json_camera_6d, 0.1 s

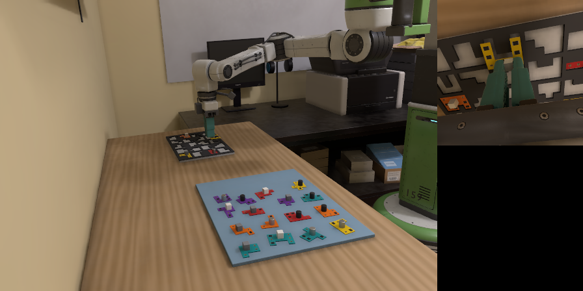R -32 -46 1281, 6 95 32, 29 29 -91, 11. Base. Camera 404, -6 -95 -32
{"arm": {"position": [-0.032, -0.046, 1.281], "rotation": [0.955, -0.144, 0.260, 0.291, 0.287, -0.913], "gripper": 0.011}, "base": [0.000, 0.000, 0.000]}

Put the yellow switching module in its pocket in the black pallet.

{"arm": {"position": [-0.030, -0.033, 1.285], "rotation": [0.955, -0.145, 0.259, 0.291, 0.286, -0.913], "gripper": 0.006}, "base": [0.000, 0.000, 0.000]}
